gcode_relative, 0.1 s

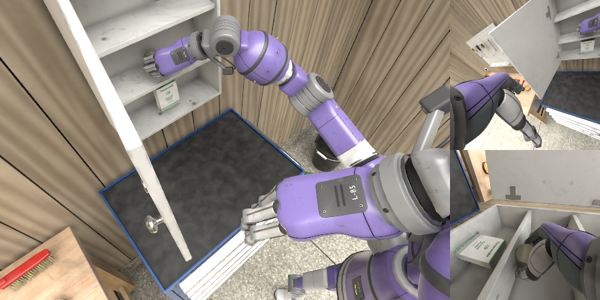R 611 -471 1431, 59 -59 -55, 71 70 0, 44, tips 14 17 124, 21 75 126, 4 76 126, -13 70 122. L 303 -3 1571, -3 -6 -100, -100 -2 3, 96, tips 15 12 123, 21 -106 124, 4 -106 125, -13 -107 122. Camera 387 125 1909, 4 -56 -82, -100 -8 0

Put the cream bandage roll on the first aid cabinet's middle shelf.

T1 G91 G1 X0.0 Y0.0 Z0.0 A0.0 B0.0 C0.0 S51.9
T1 M100 (thumb) 0.0 -3.2 0.0
T1 M100 (index) 0.0 4.5 0.0
T1 M100 (middle) 0.0 5.2 0.0
T1 M100 (ring) -0.1 5.8 -0.1
T2 G91 G1 X16.2 Y4.0 Z-9.8 A-4.2 B2.5 C1.7 S96.0
